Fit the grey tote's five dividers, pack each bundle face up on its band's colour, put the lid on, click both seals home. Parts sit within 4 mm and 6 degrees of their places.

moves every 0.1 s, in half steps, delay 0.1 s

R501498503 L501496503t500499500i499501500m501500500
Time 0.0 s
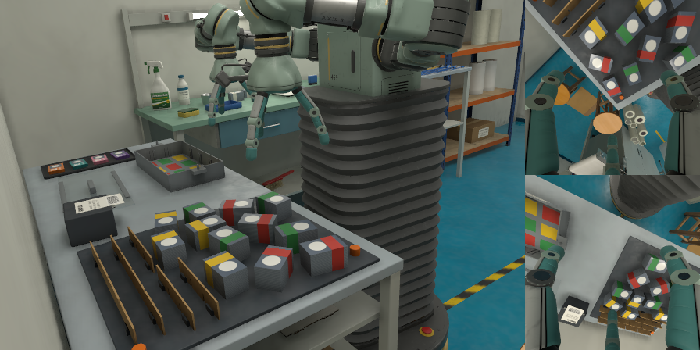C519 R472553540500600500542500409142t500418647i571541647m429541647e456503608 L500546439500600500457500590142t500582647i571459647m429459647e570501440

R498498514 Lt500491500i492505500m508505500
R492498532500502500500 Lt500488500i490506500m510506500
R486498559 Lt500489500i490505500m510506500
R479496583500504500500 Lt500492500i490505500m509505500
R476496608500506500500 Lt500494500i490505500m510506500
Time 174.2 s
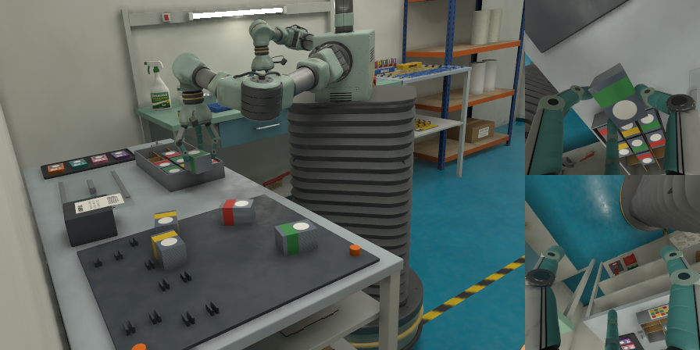C519 R494564701500600500460500408142t500418647i571541647m429541647e534516758 L444581551500600500419500442062t500544647i532481646m468481646e494536499

L456496647e385518605
L456496647499504502500e391504611
L456494647499504502500e399490614
L456494647501504503500e407490620
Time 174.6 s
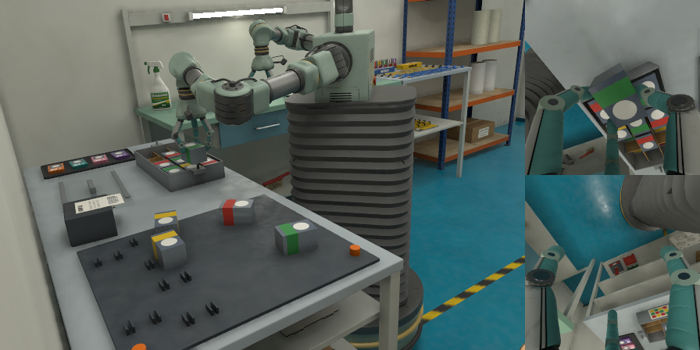C519 R494564701500600500460500408142t500418647i571541647m429541647e534516758 L438582573500600500418500443062t500544647i532481646m468481646e477540514

L458494648501504503500e416492624
L458494648e422484629
L458496648501504503500
L456496647
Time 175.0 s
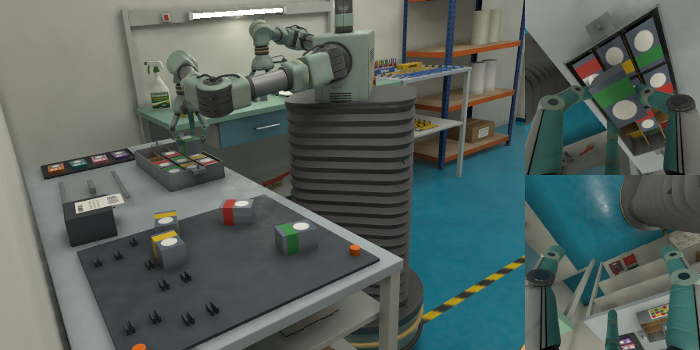C519 R494564702500600500460500408142t500418647i571541647m429541647e534516758 L431581596500600500417500445062t500544647i532481646m468481646e464539532

L457496645500504500500
L459500635
L465506623
L475518592e481498597
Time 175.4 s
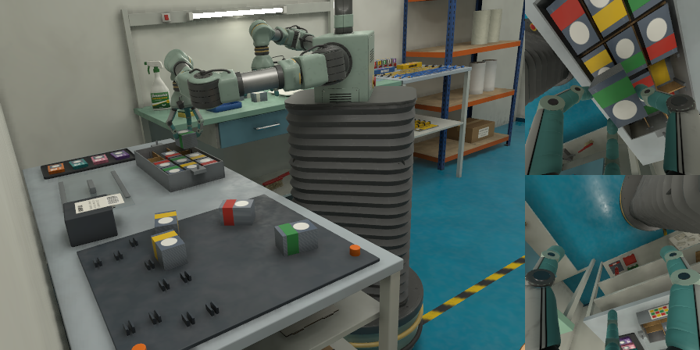C519 R494564702500600500460500408142t500418647i571541647m429541647e535516758 L424582618500600500416500446062t500544647i532481646m468481646e455537554

L484526559501502503500e489506566
L492524527e496508531
L498514510e498504514
Le499502506
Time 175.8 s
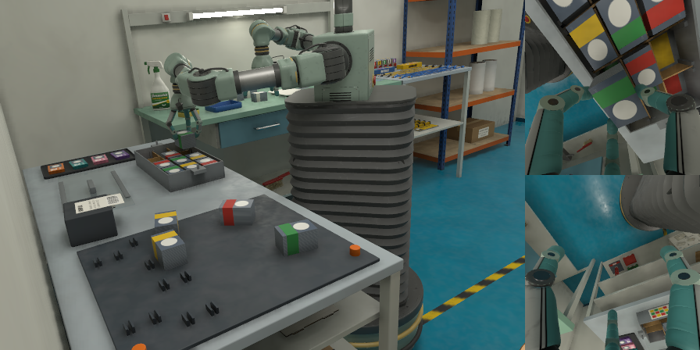C519 R494564702500600499460499408142t500418647i571541647m429541647e535516758 L422586628499600500415499447062t500544647i532481646m468481646e453537565

hold
hold
hold
hold
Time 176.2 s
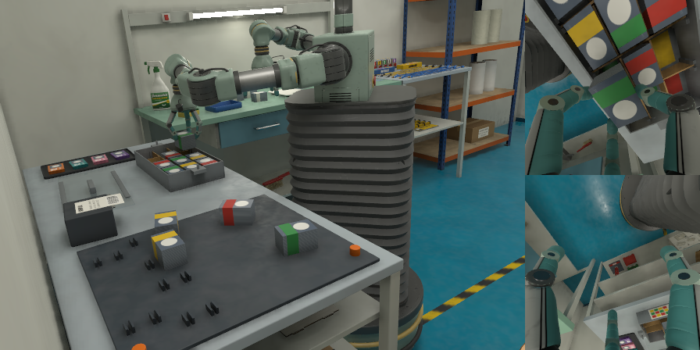C519 R494564702500600500460499408142t500418647i571541647m429541647e535516758 L422586628499600500415499447062t500544647i532481646m468481646e453537566

hold
L503496497
L503496495
hold
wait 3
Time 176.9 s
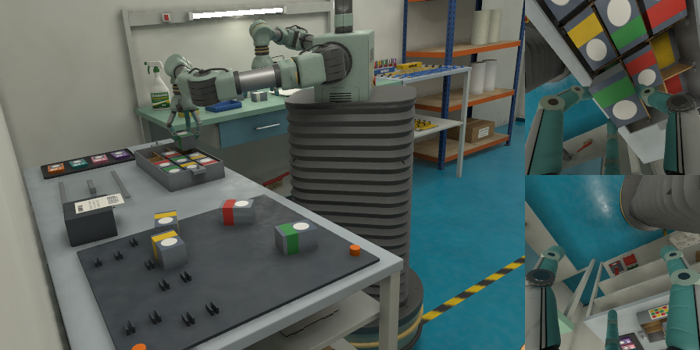C519 R494564702500600500460499408142t500418647i571541647m429541647e535516758 L422586628499600500415499447062t500544647i532481646m468481646e453537565

L504502502
L505508503499500502500
L505518503
L506524501
L504530500499500502500
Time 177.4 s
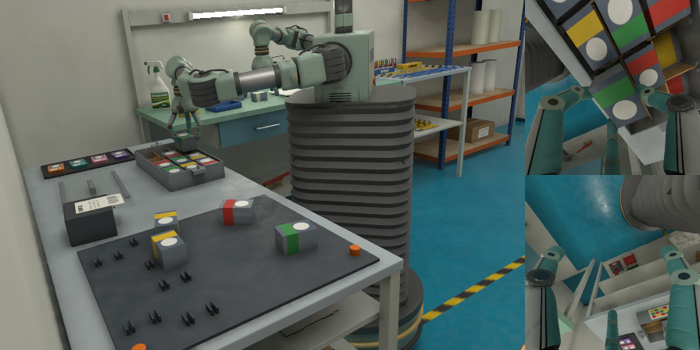C519 R494564702500600500460499408142t500418647i571541647m429541647e535516758 L422588628499600500415499447062t500544647i532481646m468481646e453538565

L503530499
L503528499
L503526499t500492499i499504499m502505499
L503520499t500497500i500502500m500502500
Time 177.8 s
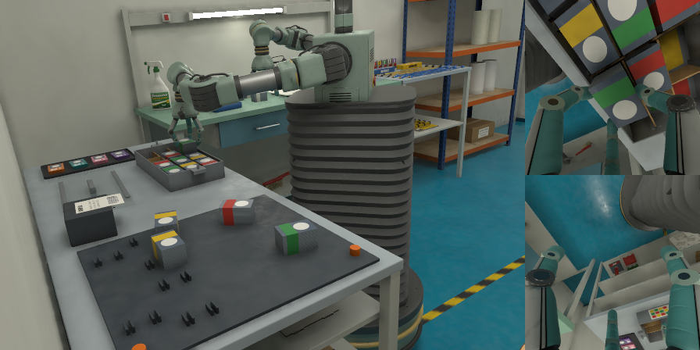C519 R494564702500600500460499408142t500418647i571541647m429541647e535516758 L422593628498600499415498447062t500544647i532481646m468481646e454541565

Lt500501500i501500500m499500500
L503506499t500502500i502499500m498499500
L503500499t500503500i503498500m497498500
Li506497500m494497500
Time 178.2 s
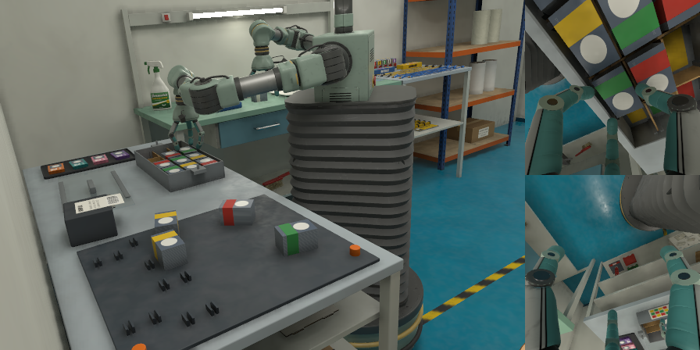C519 R494564702500600500460499408142t500418647i571541647m429541647e535516758 L422595628498600499415498447066t500546647i533481646m467481646e454543565

Lt500500499i506497500m494497500
hold
Lt500499500
L503494497i502499500
L503482493i502499501
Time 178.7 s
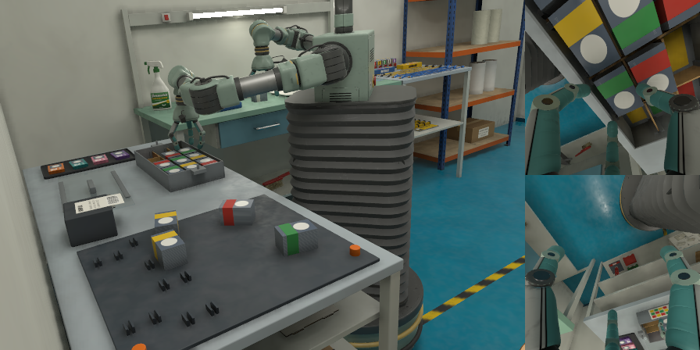C519 R494564702500600500460499408142t500418647i571541647m429541647e535516758 L422596628498600499415498447075t500546646i538478646m461478646e454543565

L504466482
L507458452500502500500
L510460421500504500500m499499501
L512472389500506500500
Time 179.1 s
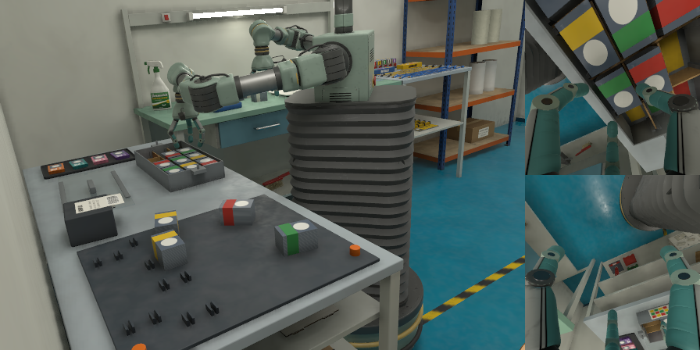C519 R494564702500600499460499408142t500418647i571541647m429541647e535516758 L422592626498600499415498447076t500546647i540477647m461477646e454541563

L515484368500506500500
L516492355501508498500
L519496350501508498500t500501500i501500500m499500500
L517498349501510498500
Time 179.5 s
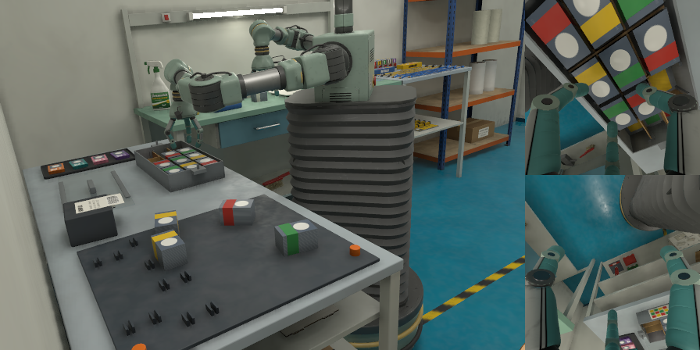C519 R494564702500600499460499408142t500418647i571541647m429541647e535516758 L424589611498600499414498449077t500546647i540477647m460476647e458539546

L519498350498510499500
L516498351498510499500
L518498352498510499500t500501500i501499500
L518498352501510498500
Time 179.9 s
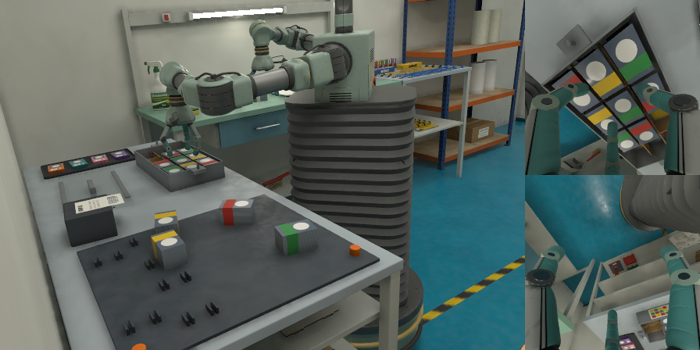C519 R494564702500600500460499408142t500418647i571541647m429541647e535516758 L426589585498600500411498454078t500547647i541477647m459477647e466537527

L519496350501512498500
L519496350500512500500
L519496350500512500500t500501500m499499500
L518498352500512500500
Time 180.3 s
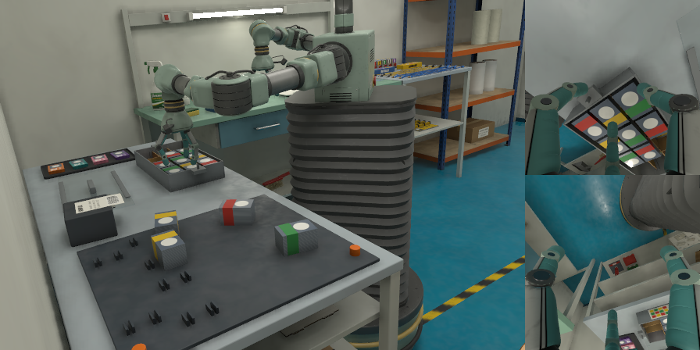C519 R494564701500600500460500408142t500418647i571541647m429541647e535516758 L428589562499600500408499460079t500548647i542476647m459477647e478535512

L518498352498510499500
L516498351498510499500
L516496351498510499500m499500500
L518496352500510500500
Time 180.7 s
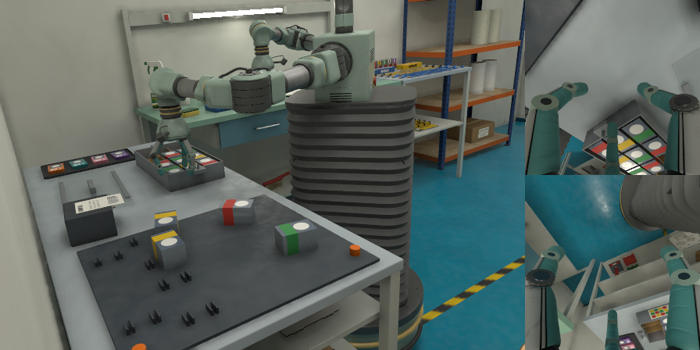C519 R494564701500600500460500408142t500418647i571541647m429541647e535516758 L429589542499600500406499465081t500549647i542476647m458476647e490533502

L518496352500510500500
L518496352500510500500
L518496352500510500500
L518496352498510499500
